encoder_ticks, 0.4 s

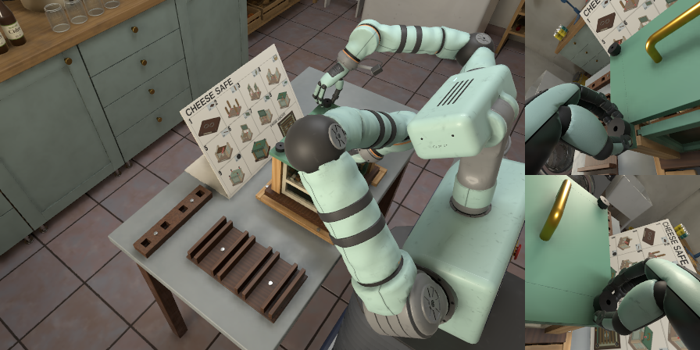R joints 98 91 -73 105 -78 69 136, 521 -259 210, 0 1 -100, 53 85 0, 20, tips 13 24 104, 19 57 105, 5 55 105. L joints 148 31 -91 122 -112 107 -74, 351 -27 211, 0 1 -100, -90 -43 -1, 20, tips 14 -24 104, 20 -56 105, 5 -57 105. Torso joints 164. Base. Camera 127 565 917, 40 -52 -76, -79 -61 0
3168,3084,1218,3243,1158,2830,3597,20,13,24,104,19,57,105,5,55,105,3733,2401,1007,3432,773,3266,1210,20,14,-24,104,20,-56,105,5,-57,105,164,0,0,2048

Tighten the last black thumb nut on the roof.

3161,3059,1226,3195,1200,2894,3428,26,13,21,104,20,60,105,5,59,105,3737,2378,995,3391,802,3310,1255,27,14,-20,104,20,-60,105,5,-61,105,164,0,0,2048
